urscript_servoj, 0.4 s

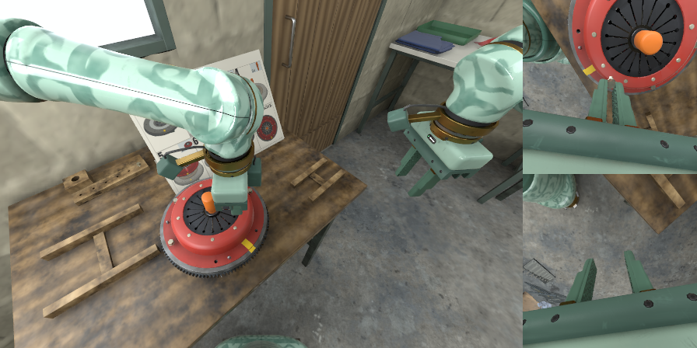R joints 93 65 -75 123 -131 125 -80, 407 -289 195, 0 -1 -100, 100 8 0, 40. L joints 114 21 -102 119 128 -94 36, 367 46 171, -1 2 -100, 100 4 -1, 9. Torso joints 303. Base. Head 0 50. Camera 157 -1 514, 64 0 -77, 0 -100 0
servoj([1.6194, 1.1307, -1.3054, 2.1446, -2.2779, 2.1730, -1.3957]) # right
rq_move(163) # right
servoj([1.9869, 0.3675, -1.7786, 2.0775, 2.2388, -1.6418, 0.6255]) # left
rq_move(235) # left
set_torso([0.303])
set_base([0.000, 0.000, 0.0000])
set_head([-0.0007, 0.8732])

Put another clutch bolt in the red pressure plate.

servoj([1.6182, 1.1327, -1.3040, 2.1451, -2.2761, 2.1709, -1.3960]) # right
servoj([1.8376, 0.2322, -1.8332, 1.9899, 2.0397, -1.5607, 0.6485]) # left
rq_move(255) # left
set_base([0.000, 0.000, -0.0005])
